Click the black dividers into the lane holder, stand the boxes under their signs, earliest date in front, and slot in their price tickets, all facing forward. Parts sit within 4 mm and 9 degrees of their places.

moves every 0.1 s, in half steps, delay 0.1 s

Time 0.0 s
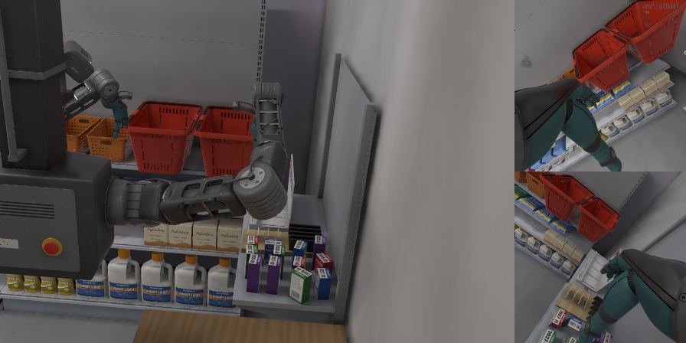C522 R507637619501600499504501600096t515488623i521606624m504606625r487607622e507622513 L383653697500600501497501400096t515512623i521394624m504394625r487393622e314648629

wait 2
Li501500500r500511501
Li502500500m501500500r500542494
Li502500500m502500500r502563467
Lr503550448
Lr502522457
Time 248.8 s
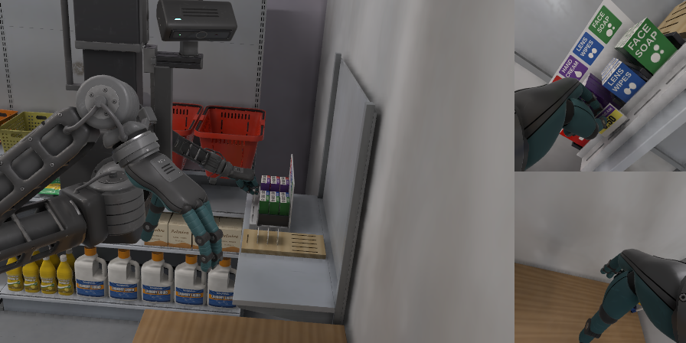C522 R474601414500600500590500457096t515488623i521606624m504606625r487607622e387611408 L509724734543587525410541513000t520449619i521437625m505464572r491468567e419644670

L500512500
hold
hold
hold
hold
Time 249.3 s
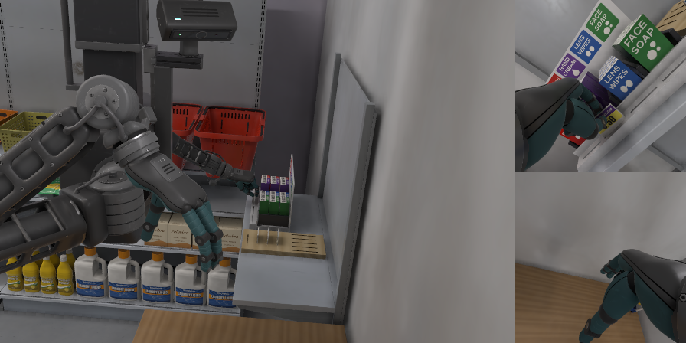C522 R474601414500600500590500457096t515488623i521606624m504606625r487607622e387611408 L509726734543587525410541512000t520449619i521437625m505464572r491468567e420646670

hold
hold
L500500502
hold
hold
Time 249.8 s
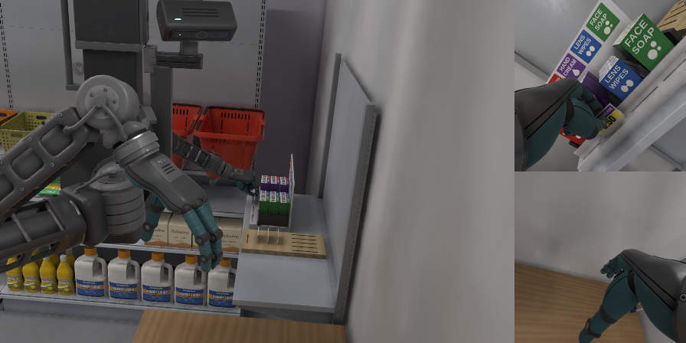C522 R474601414500600500590500457096t515488623i521606624m504606625r487607622e387611408 L509726735543587525410541512000t520449619i521437625m505464572r491468567e420646670

hold
L500504502496500500500
L500508504492500500500
L502512504490500502500
L502512502492500502500
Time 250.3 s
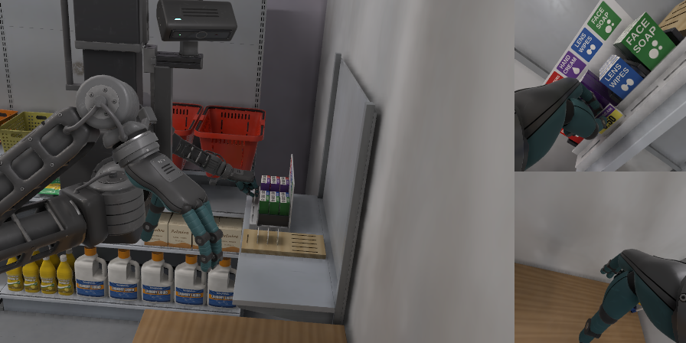C522 R474601414500600500590500457096t515488623i521606624m504606625r487607622e387611408 L509727735543588522410541511000t520449619i521437625m505464572r491468567e422647670

L500506502494500502500
hold
L500500500
hold
hold
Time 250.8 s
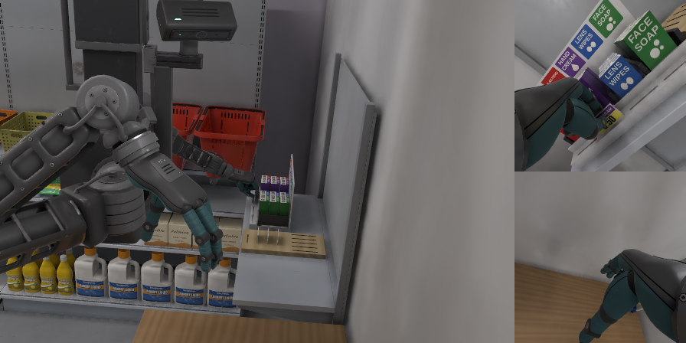C522 R474601414500600500590500457096t515488623i521606624m504606625r487607622e387611408 L509728735541589519409540510000t520449619i521437625m505464572r491468567e425648669

hold
Lt500516505i500496500
Lt499526506i500493500
Lt500531506i500491500
Lt499509502i500498500
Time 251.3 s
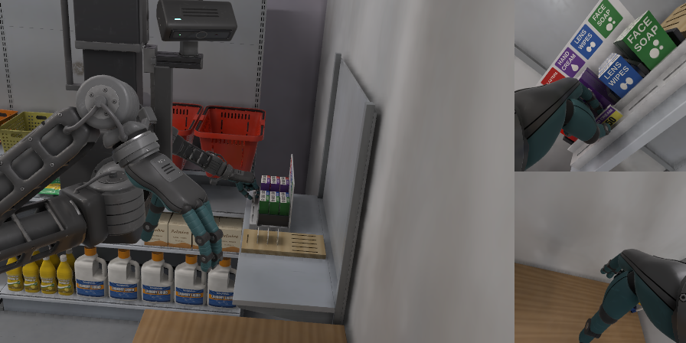C522 R474601414500600500590500457096t515488623i521606624m504606625r487607622e387611408 L509728735541589519409540510004t519467624i521433625m505464572r491468567e425648669

Lt499493499i500502500
Lt499486498i500504500
Lt499491499
hold
hold
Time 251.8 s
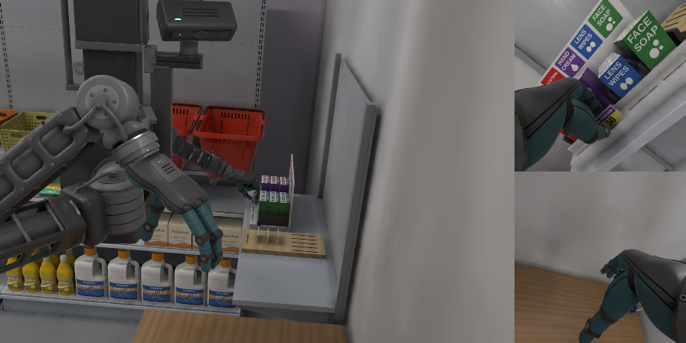C522 R474601414500600500590500457096t515488623i521606624m504606625r487607622e387611408 L509728735541589519409540510000t518463624i521434625m505464572r491468567e425648669

Li500500501
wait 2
L498478500
L494460498
L484458491
L475474477
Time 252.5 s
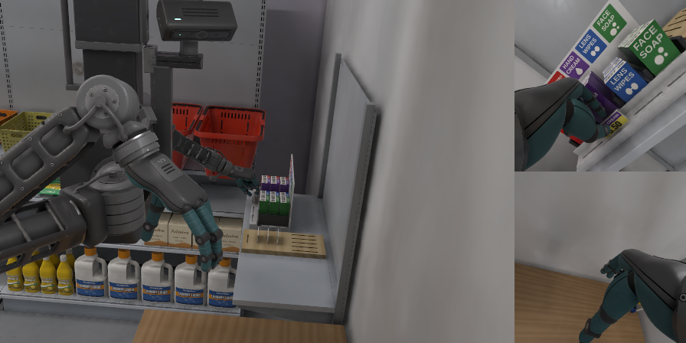C522 R474601414500600500590500457096t515488623i521606624m504606625r487607622e387611408 L508722735541589519409540510000t518463624i521434626m505464572r491468567e419641672

L470486461t500500501e438474499
L473490441496500500500e425488487
L472490421494500500500e417490482
L480492405494502500500
L487496394492502500500e433494477
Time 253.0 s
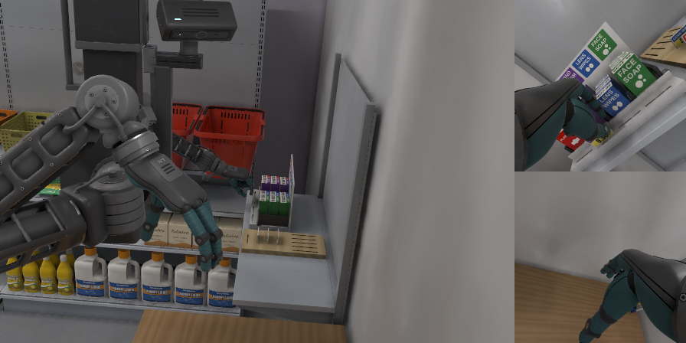C522 R474601414500600500590500457096t515488623i521606624m504606625r487607622e387611408 L502720720541590516409540509000t518463625i521434626m505464572r491468567e405637670

L495498390490502500500e441500475
L499498388488502501500e451504476
L507500390488502501500
L515500389488502501500
L523502389488502501500
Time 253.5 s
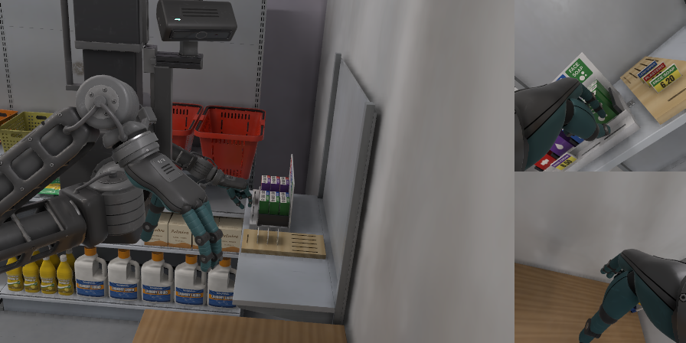C522 R474601414500600500590500457096t515488623i521606624m504606625r487607622e387611408 L502720689540591507409540506000t518463625i521434626m505464572r491468567e390636664

L527504391490502500500
L529506395490504500500
L530508401492502500500
L525514423494502500500
L516520447
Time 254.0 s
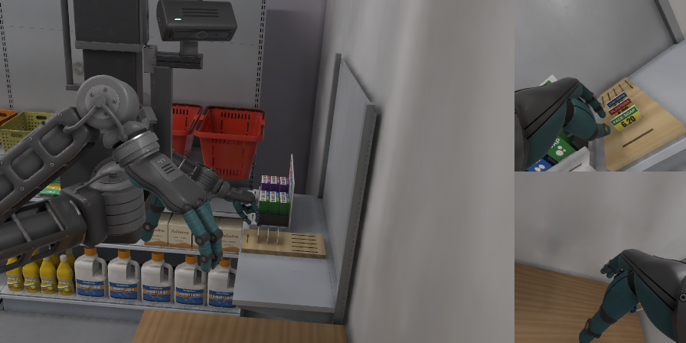C522 R474601414500600500590500457096t515488623i521606624m504606625r487607622e387611408 L509721664540592500408540505000t518463625i521434626m505464572r491468567e391639663

L507516476
hold
L500502500
hold
Lt501492498i500492500
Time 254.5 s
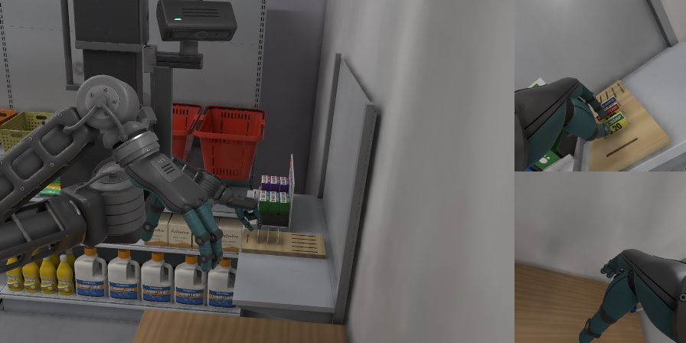C522 R474601414500600500590500457096t515488623i521606624m504606625r487607622e387611408 L510724660540592499408540505000t518463625i521434626m505464572r491468567e392643662

Lt502484494i500490500
Li500490500
Lt501492496i500494499
Li500497500
hold
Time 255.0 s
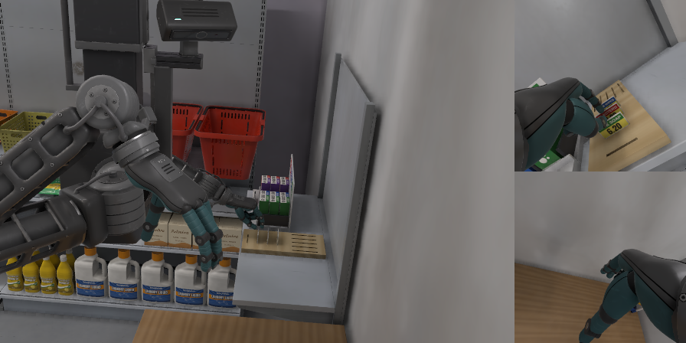C522 R474601414500600500590500457096t515488623i521606624m504606625r487607622e387611408 L510724660540592499409540505000t520448619i521422625m505464572r491468567e392643662

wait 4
L502514500
L502528500
L506532498
L508526498
L506516500
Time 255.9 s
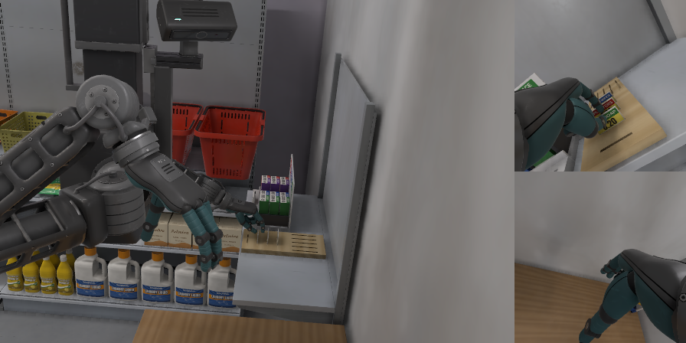C522 R474601414500600500590500457096t515488623i521606624m504606625r487607622e387611408 L511729659540592499409540505000t520448619i521421626m505464572r491468567e393646661

hold
hold
hold
hold
Li500506500
Li500511500
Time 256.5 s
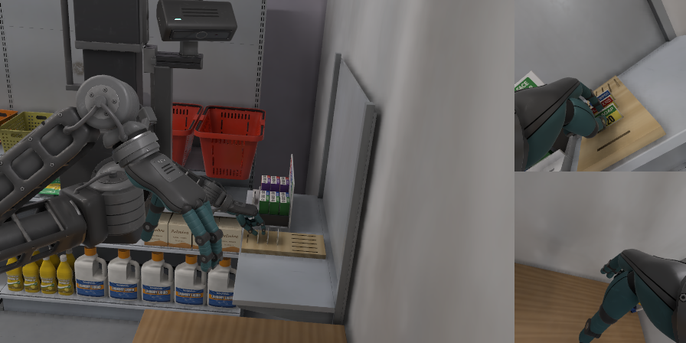C522 R474601414500600500590500457096t515488623i521606624m504606625r487607622e387611408 L512730659540592499409540505000t520448619i521421626m505464572r491468567e394648661

Li500511500
Li500510499
hold
Li500505499
Lt500499500i500507499
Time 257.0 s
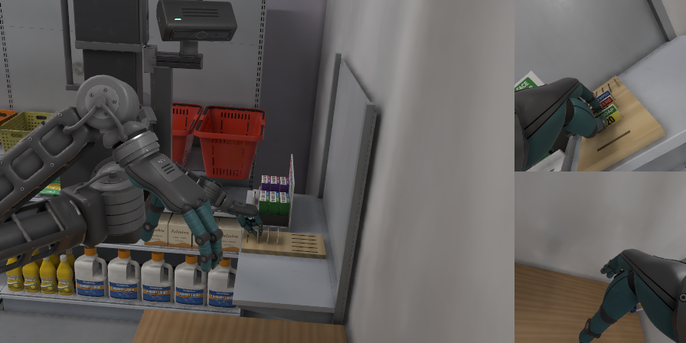C522 R474601414500600500590500457096t515488623i521606624m504606625r487607622e387611408 L512730659540592499409540505000t520449619i521434625m505464572r491468567e394648661

Lt500498499i500508499
Lt500496499i500509499
Lt500495498i499509498
Lt500494498
hold
L500500502
L500484502
L498468504
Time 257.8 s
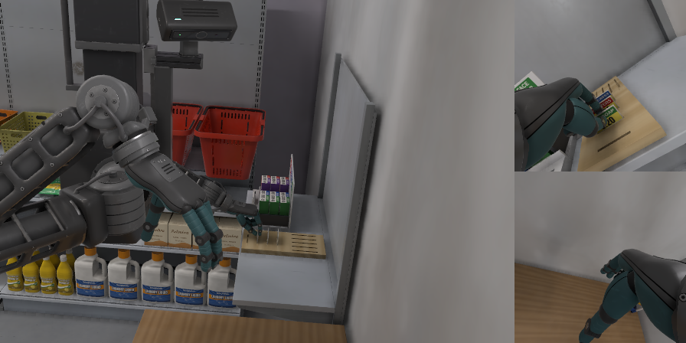C522 R474601414500600500590500457096t515488623i521606624m504606625r487607622e387611408 L512730660540592499409540505000t520449620i521437626m505464572r491468567e394647661

L493458518
L486460537
L477464563502500500500
L470468585504498498500
L474480599506498498500
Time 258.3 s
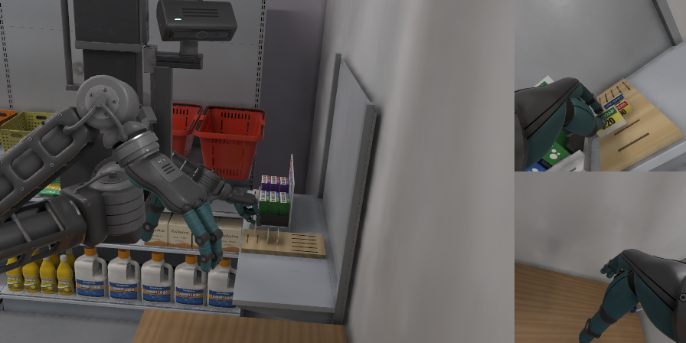C522 R474601414500600500590500457096t515488623i521606624m504606625r487607622e387611408 L509721667540592499408540505000t519449620i521437626m505464572r491468567e392638664

L483492605506498498500
L497504604506498498500
L506514596506498498500
L509524570e530530505
L510526542e524530501
